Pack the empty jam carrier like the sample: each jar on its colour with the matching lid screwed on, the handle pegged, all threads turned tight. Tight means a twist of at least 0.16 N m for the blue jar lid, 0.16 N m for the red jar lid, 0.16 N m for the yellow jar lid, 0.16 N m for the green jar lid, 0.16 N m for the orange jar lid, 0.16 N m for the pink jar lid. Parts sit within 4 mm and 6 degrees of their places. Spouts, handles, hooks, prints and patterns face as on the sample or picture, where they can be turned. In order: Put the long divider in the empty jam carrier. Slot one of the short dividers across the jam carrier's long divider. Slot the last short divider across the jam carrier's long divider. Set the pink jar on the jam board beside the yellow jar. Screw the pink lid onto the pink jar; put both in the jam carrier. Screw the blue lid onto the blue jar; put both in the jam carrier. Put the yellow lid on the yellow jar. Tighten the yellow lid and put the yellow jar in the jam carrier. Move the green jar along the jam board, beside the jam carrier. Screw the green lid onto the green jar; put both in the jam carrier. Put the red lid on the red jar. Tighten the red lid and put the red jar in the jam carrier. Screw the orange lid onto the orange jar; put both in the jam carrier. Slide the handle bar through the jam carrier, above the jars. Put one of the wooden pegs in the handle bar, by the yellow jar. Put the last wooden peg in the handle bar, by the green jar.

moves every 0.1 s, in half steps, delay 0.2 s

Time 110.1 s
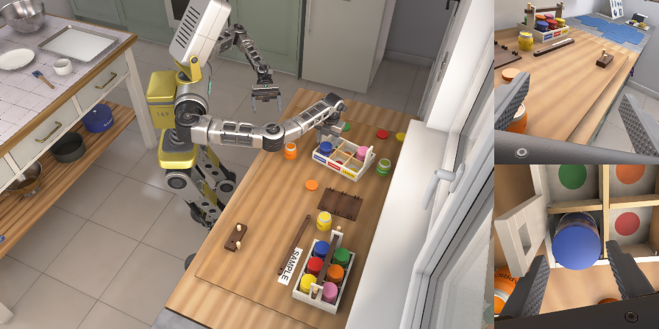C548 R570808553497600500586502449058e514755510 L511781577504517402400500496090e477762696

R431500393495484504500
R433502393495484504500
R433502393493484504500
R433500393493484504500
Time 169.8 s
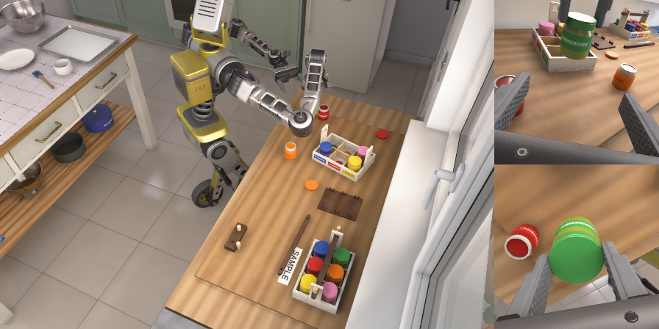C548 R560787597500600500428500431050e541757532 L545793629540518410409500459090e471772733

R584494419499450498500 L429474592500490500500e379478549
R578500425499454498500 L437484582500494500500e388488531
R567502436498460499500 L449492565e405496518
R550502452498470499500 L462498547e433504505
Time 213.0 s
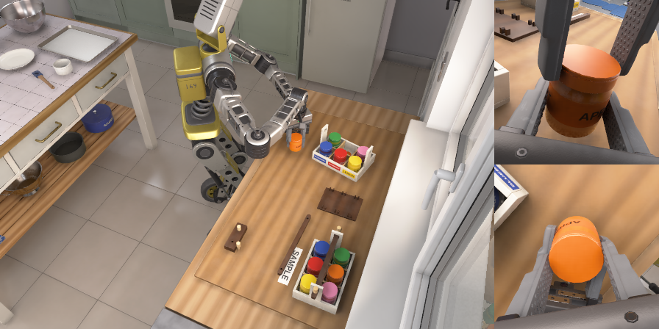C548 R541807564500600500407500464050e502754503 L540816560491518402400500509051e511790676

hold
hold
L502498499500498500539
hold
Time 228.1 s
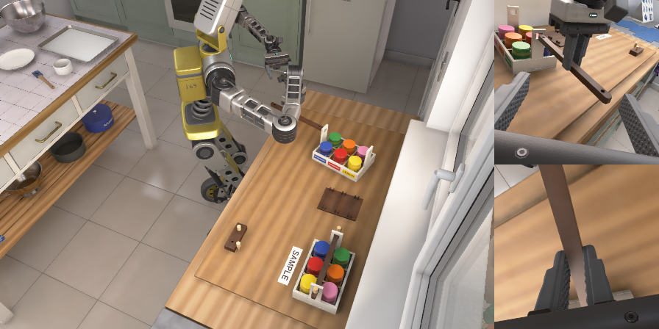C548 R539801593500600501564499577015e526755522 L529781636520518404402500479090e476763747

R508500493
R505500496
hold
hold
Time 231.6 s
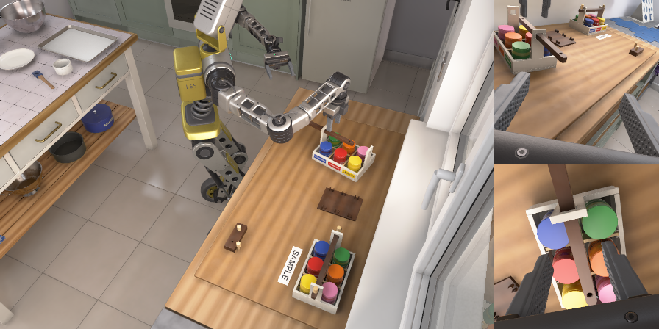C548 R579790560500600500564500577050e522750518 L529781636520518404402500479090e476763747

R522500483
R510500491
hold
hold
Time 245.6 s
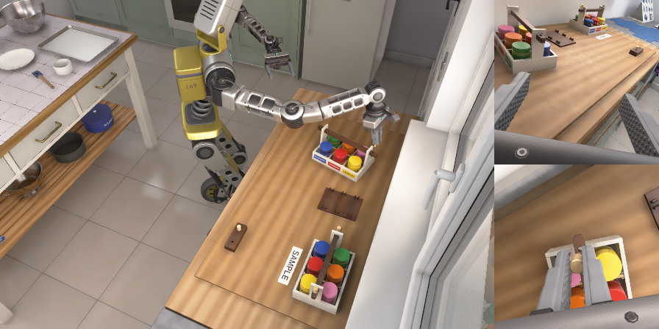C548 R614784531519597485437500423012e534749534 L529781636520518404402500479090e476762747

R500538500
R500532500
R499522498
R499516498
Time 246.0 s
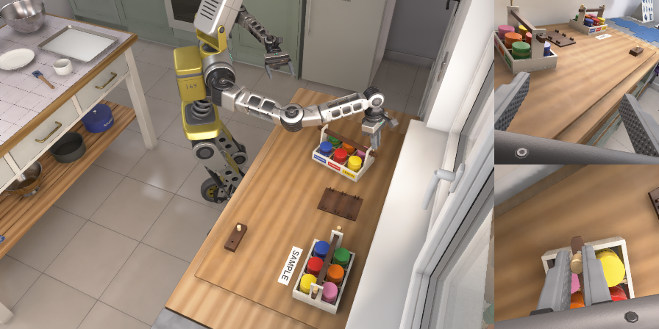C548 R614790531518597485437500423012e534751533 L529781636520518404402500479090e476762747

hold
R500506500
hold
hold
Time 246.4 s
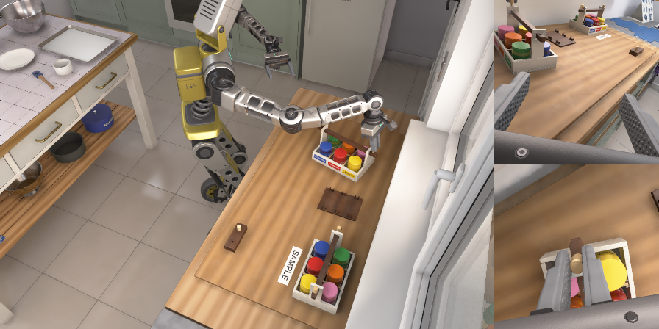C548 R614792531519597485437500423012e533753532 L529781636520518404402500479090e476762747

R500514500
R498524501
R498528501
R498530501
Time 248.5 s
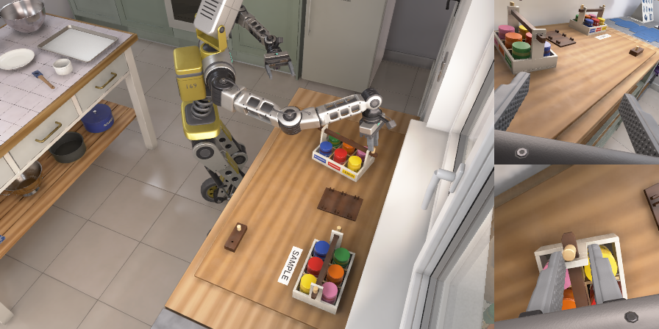C548 R610788530517598488440500420029e532752530 L529781637520518404402500479090e476762747

R403506448511478517500
R418514458509482516500
R446520474506486513500
R473520487504492507500
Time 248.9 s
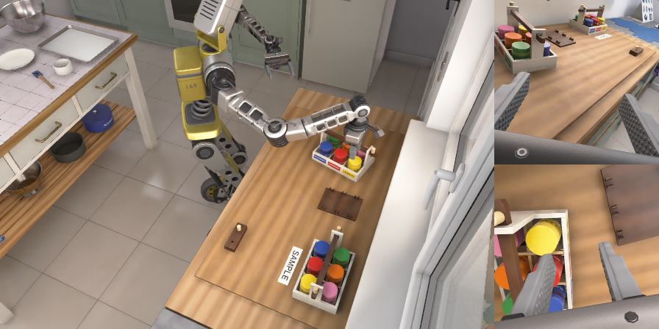C548 R592786520507600497452500412044e519753515 L529781636520518404402500479090e476762747

R490512495501496504500
hold
hold
hold
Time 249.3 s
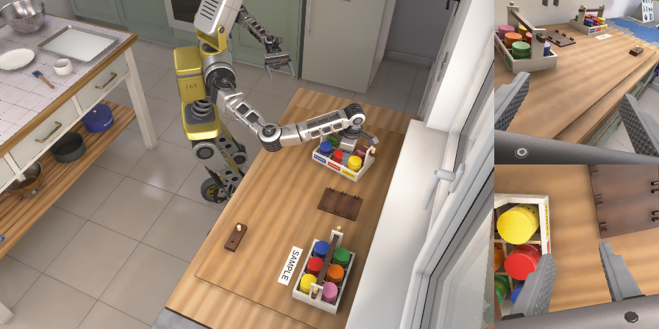C548 R584790516500600500459500409044e514754511 L529781636520518404402500479090e476762747

hold
B500500495
B500500483
B500500470
R499502496 B500500467
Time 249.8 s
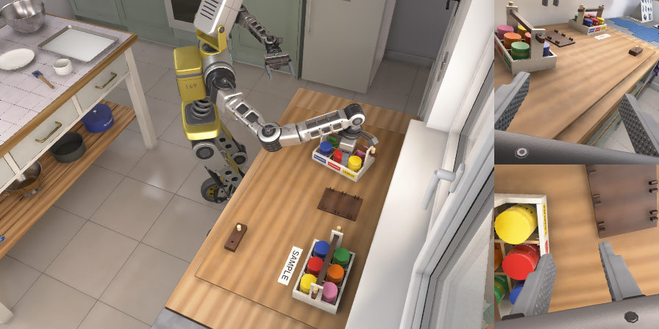C548 R583790515500600500458500409044e514754511 L529781636520518404402500480090e477762747

B500500477
L500500500
R501498504 L501500502
hold
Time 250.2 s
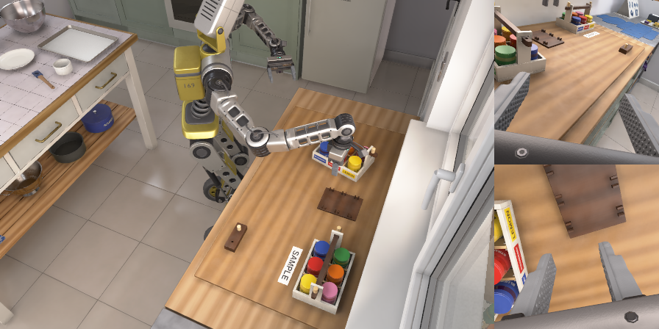C548 R573790503500600500450500413044e504754505 L530781629511518402401500488090e487762744

hold
hold
R478504490500498500500
R454508478500496500500
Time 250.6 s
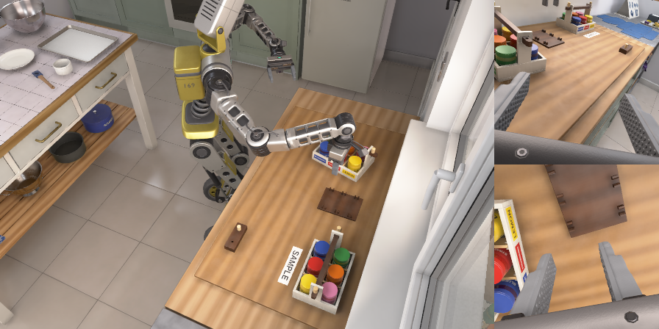C548 R574790504500600500451500413044e504754505 L530781629512518402401500488090e487762744

R424514462500494500500
R402518452500492500500
R390520447500490500500
R388520448500490500500
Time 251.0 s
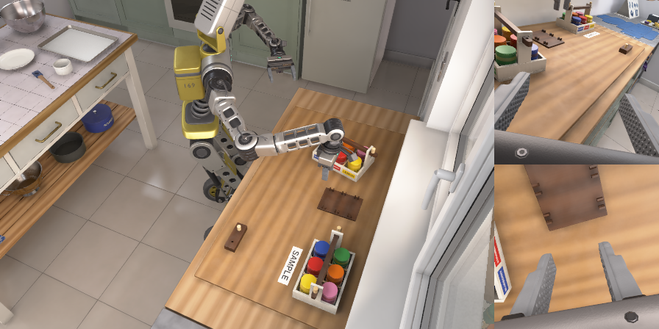C548 R562792498500600500454500411044e494753500 L530781629512518402401500488090e487762744

R388520448502492501500
R388520448502492501500
R390520447500490500500e398458508
R390520447500490500500e402468515
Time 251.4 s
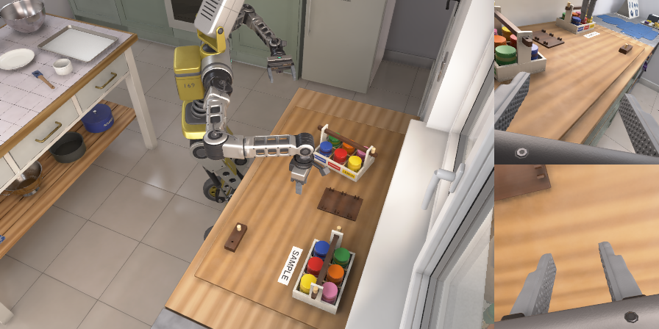C548 R537797487500600500460500408044e468745494 L530781629512518402401500488090e487762744

R390520447500490500500
R388520448500490500500
R388520448501492502500
R393518449501492502500e435490528
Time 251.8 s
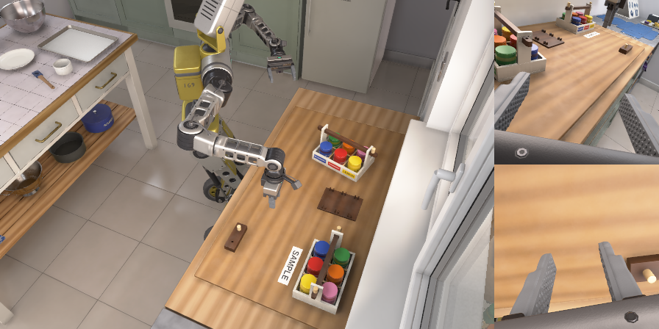C548 R516801477501600500467500406044e447736497 L530781629512518402401500488090e487762744

R407516455500492500500e447498524
R425514464500494500500e461502518
R449510476498496501500
R468506484
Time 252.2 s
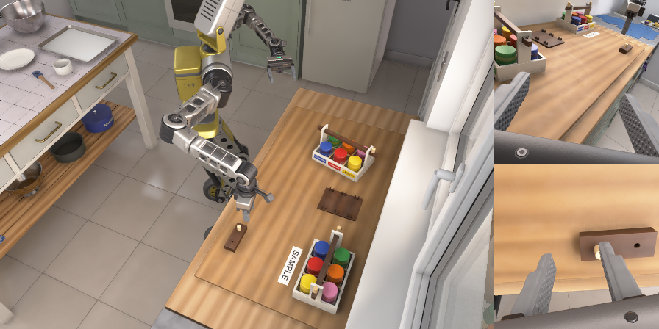C548 R493805466501600500473500404044e432733503 L530781629512518402401500488090e487763744

R485502492501498502500
hold
R502500499500500500500
hold
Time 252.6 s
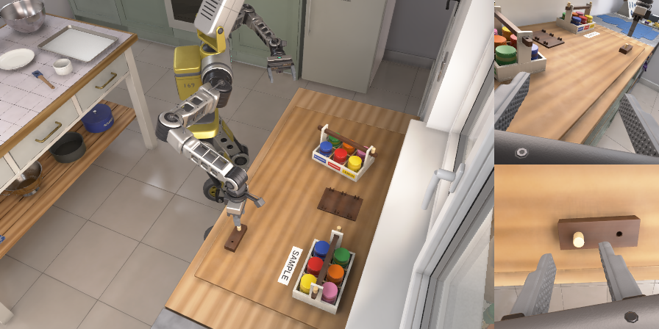C548 R484806462500600500475500403044e429733505 L530781629512518402401500488090e487762744

R500504500500500500484
R500518500
R500534500
R498548501
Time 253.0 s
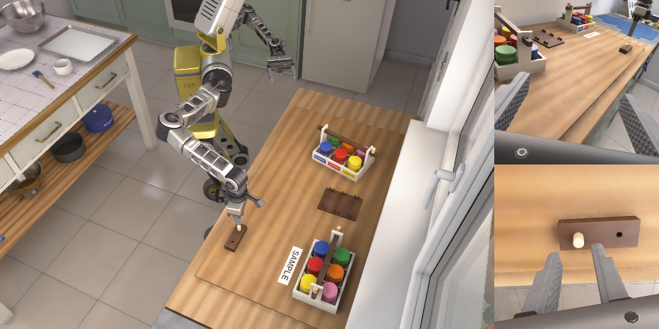C548 R484807462500600500475500403031e429733504 L530781629512518402401500488090e487762744

R500552500
R500546500
R500536500
R499524498e501512498
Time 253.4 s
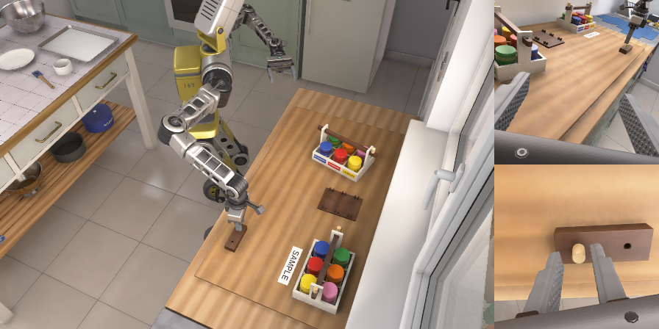C548 R484817462500600500475500403028e431736503 L530781629512518402401500488090e487762744

R499514498
R500506500
hold
hold
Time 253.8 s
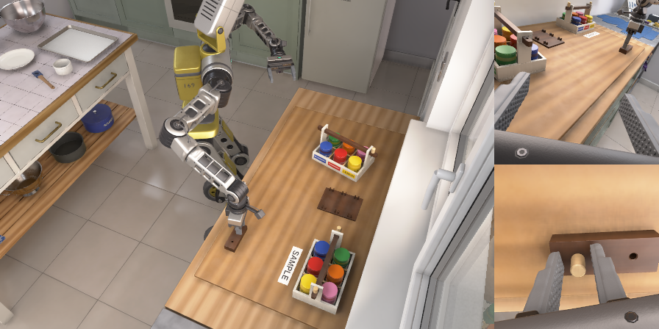C548 R484822462500600500475500403028e432738502 L530781629512518402401500488090e487762744

R500500500500500500472
hold
hold
hold
hold
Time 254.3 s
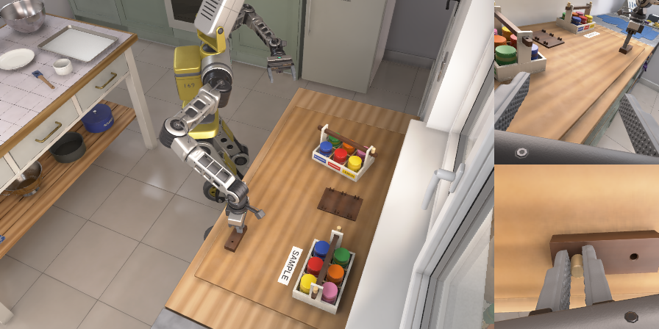C548 R484822462500600500475500403013e432738502 L530781629512518402401500488090e487762744

hold
R500492500
R500484500
R500476500
R498468501
R498460501500498500500
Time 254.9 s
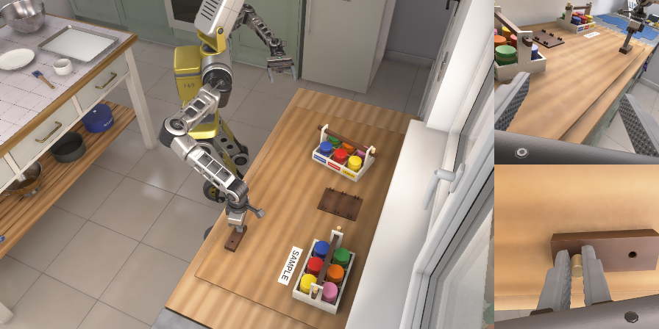C548 R484820462500600500475500403012e432737502 L530781629512518402401500488090e487762744

R501450502500490500500
R509424510500470500500e486486510
R518400524500450500500e485484513
R532400545500440500500e492484509
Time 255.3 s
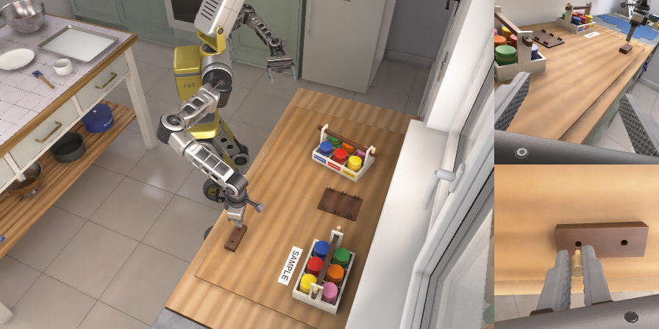C548 R484813462500600500477500403012e430734504 L530781629512518402401500488090e487762744

R549414565500436500500
R564436581501434502500
R572460593501434502500
R575478599502436499500
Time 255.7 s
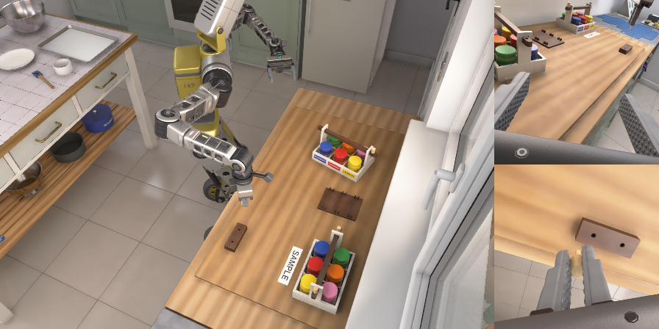C548 R491791471501600499520499402012e428731506 L530781629512518402401500488090e487762744

R576490600502436499500
R576498600502436499500e562524469
R576500600500436500500
R578500600500436500500
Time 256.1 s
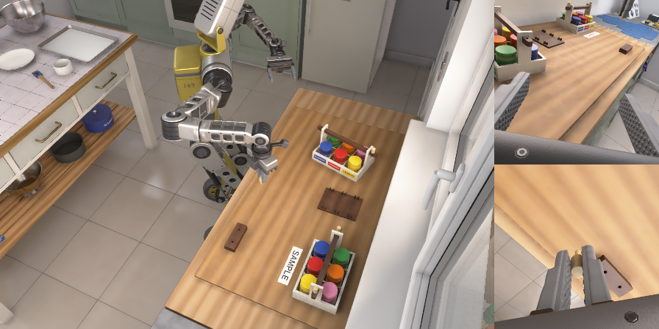C548 R507785492500600500565499424012e436731502 L530781629512518402401500488090e487762744

R576500600502436499500
R576502600502436499500
R575502599500436500500
R578500600500438500500
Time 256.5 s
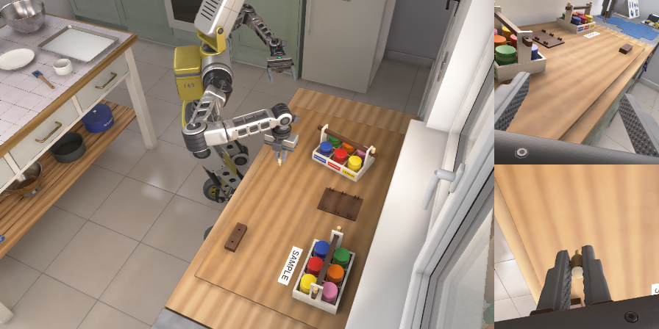C548 R522785512500600499591500458012e455738495 L530781629512518402401500488090e487762744

R578500600500438500500
R576500600502436499500e633554542
R576500602502436499500e622528553
R576500602500436500500e609498557
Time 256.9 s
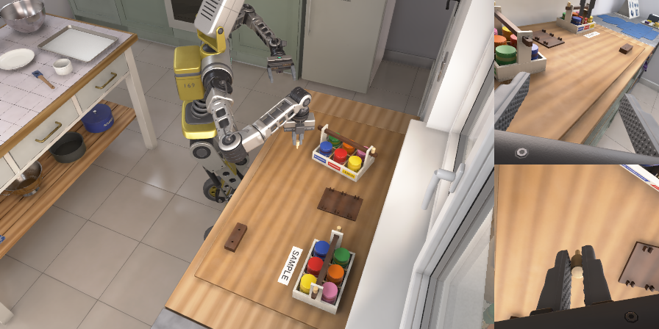C548 R539785533500600500600500506012e485752497 L530781629512518402401500488090e487762744

R573502599499438498500e596478561
R566500587501444498500e575464555
R555500571502454499500e559468549
R538500549500468500500e541484538
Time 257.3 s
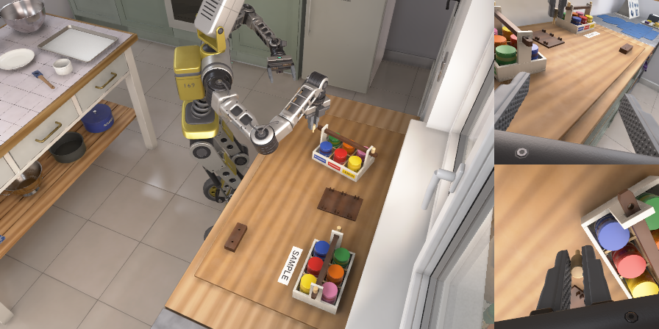C548 R558785558500600500582501557012e510753510 L530781629512518402401500488090e487762744

R524502530500480500500
R510502514
hold
hold
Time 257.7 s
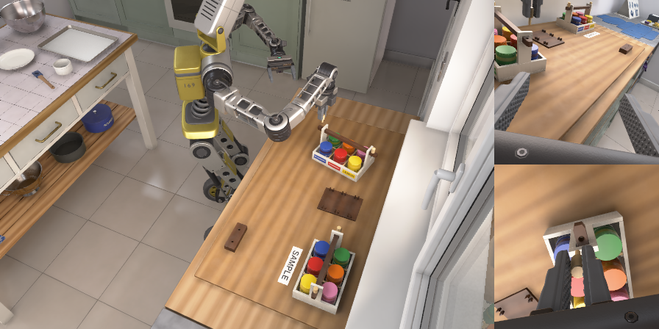C548 R566784569500600499565501576012e520749519 L530781629512518402401500488090e487762744

hold
R500516500
R500532500
R499538498
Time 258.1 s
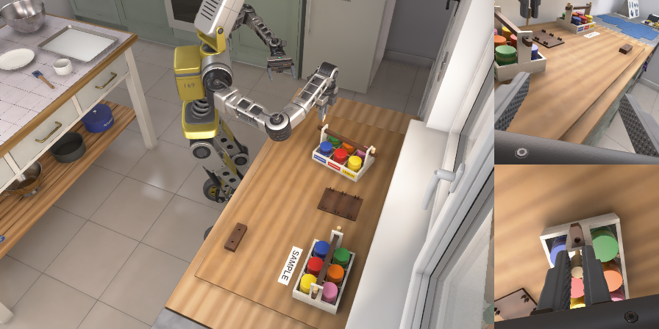C548 R567785570500600500564500577012e520749519 L530781629512518402401500488090e487762744

R499532498
R500524500
R500516500
hold
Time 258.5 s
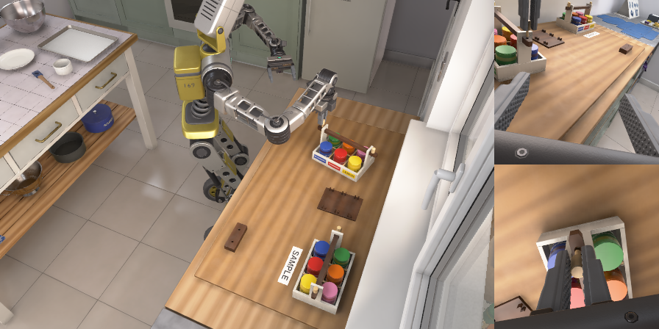C548 R567792570500600500564500577012e519752518 L530781629512518402401500488090e487762744

hold
hold
R500514500
R498522501
R498528501
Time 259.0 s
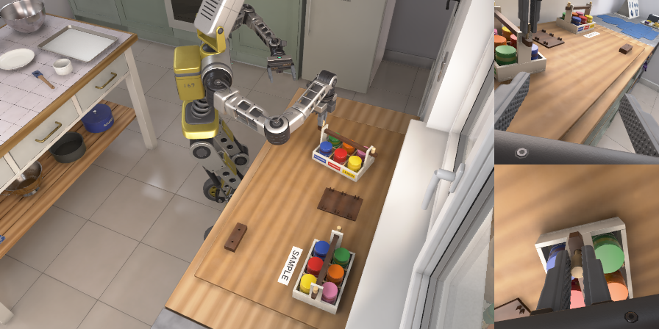C548 R567793570500600500564500577012e519752518 L530781629512518402401500488090e487762744

R498530501
R498524501
hold
hold
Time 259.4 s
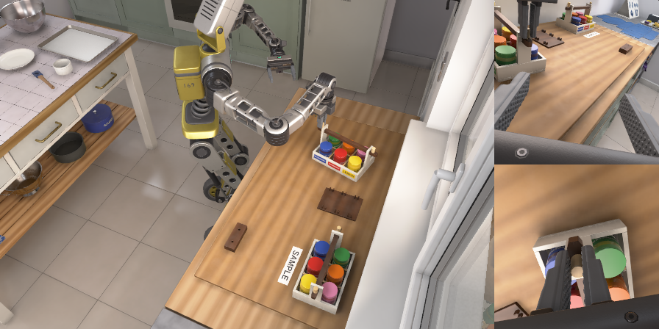C548 R567797571501600500564500577012e519754518 L530781629512518402401500488090e487762744

R498506499
R499502498501498502511
hold
R500500500500500500500
hold
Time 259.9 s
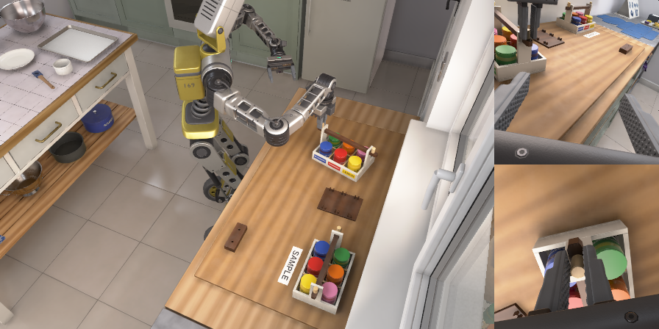C548 R567797570500600500564500577023e519754518 L530781629512518402401500488090e487762744

hold
hold
R500480500
R498460501
R497438497500504500500
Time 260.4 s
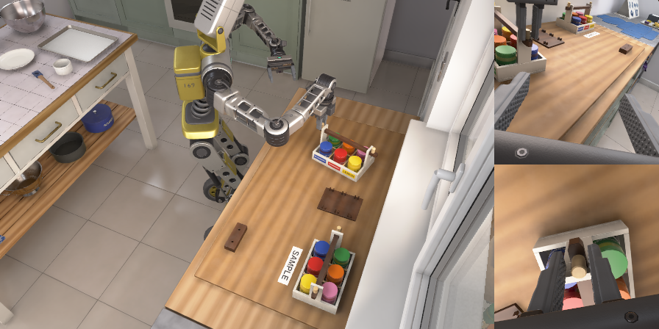C548 R567797570500600500564500577023e519754518 L530781629512518402401500488090e487762744

R492426486500508500540e496462493 Le500502500
R474430456500510500540e470464469
R455444428500512500540e445468450
R452468423500512500517e433476445
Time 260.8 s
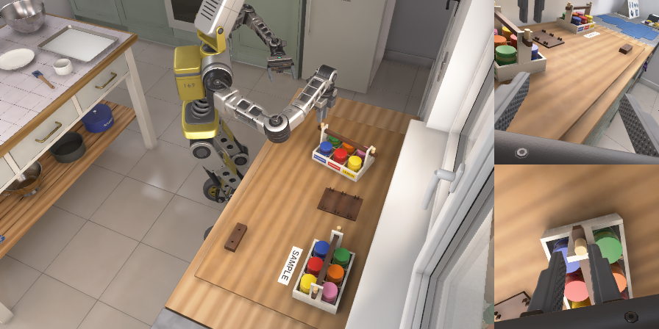C548 R566785569500600500566500575035e519749517 L530781629512518402401500488090e487763744

R459490431500508500500
R471500452501506502500
R481500470
R492500486
